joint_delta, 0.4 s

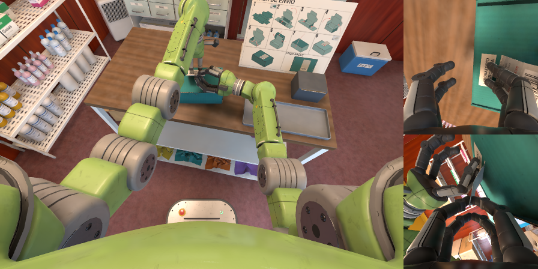R joints 2 -17 82 26 106 -78 139, 615 7 133, 45 89 -9, -41 11 -91, 0, tips 19 -4 146, 18 6 145, -18 6 146, -18 -3 146. L joints -17 52 29 25 32 -111 52, 728 25 101, 26 0 -97, -97 0 -26, 59, tips 19 37 146, 18 -38 147, -18 -38 146, -18 37 146. Torso joints 629. Base. Head 0 63. Camera 96 -1 636, 45 0 -89, 0 -100 0

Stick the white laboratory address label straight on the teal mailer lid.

R500507496497500501499500t500521488i500472483m500472482r500530481 L500503477499486526489501t500501501i500501499m500500500r500502500 B500500500
